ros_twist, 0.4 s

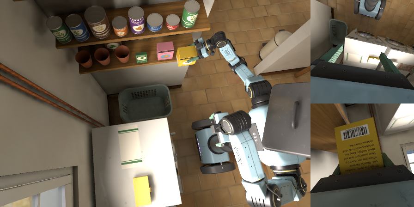R 336 -564 332, 82 1 -57, -1 100 0, 78. L 353 -52 550, 0 0 -100, 0 100 0, 110. Camera 639 10 1355, -5 -27 -96, -99 15 1

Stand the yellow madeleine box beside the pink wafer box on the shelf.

right_twist: {linear: {x: 0.002, y: -0.135, z: -0.016}, angular: {x: 0.00, y: 0.00, z: 0.00}}
right_gripper: {position: 0.069}
left_twist: {linear: {x: 0.000, y: 0.000, z: 0.000}, angular: {x: 0.00, y: 0.00, z: 0.00}}
left_gripper: {position: 0.110}
